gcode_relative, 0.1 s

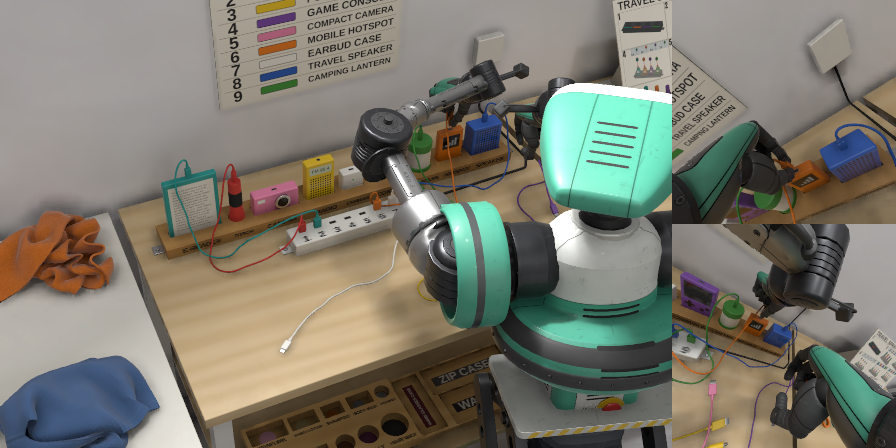R 502 -22 176, 0 0 -100, 100 -1 0, 10, tips 18 29 106, 17 65 108, 6 44 74, -10 40 66, -21 39 59. L 688 80 131, 13 3 -99, -92 -36 -13, 0, tips 14 -36 124, 16 -55 126, 6 -44 67, -10 -41 60, -22 -40 55. Base. Camera -926 533 1324, 73 -9 -67, -12 -99 1

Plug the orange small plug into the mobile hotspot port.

T1 G91 G1 X0.0 Y0.0 Z0.0 A0.0 B0.0 C0.0 S10.0
T2 G91 G1 X-0.2 Y0.3 Z-1.7 A-0.2 B-0.2 C0.5 S0.0
T2 M100 (thumb) 0.0 -1.9 -0.9
T2 M100 (index) 0.0 1.2 0.0
